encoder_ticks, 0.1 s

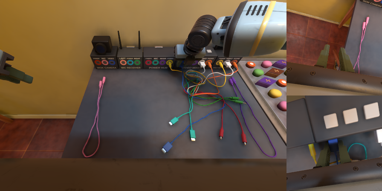R joints 133 31 -116 88 83 -60 60, 640 -187 53, 38 -1 -92, 0 -100 0, 21. L joints 151 79 -102 132 -88 89 -127, 415 348 188, 35 0 -94, 1 -100 0, 25. Torso joints 387. Base. Head 0 55. Camera 189 0 430, 57 0 -82, 0 -100 0
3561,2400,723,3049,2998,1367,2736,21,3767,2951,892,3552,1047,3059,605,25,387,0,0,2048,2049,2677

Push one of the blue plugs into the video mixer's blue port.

3556,2400,728,3037,2998,1376,2722,0,3757,2935,888,3545,1039,3047,614,25,387,0,0,2048,2049,2676
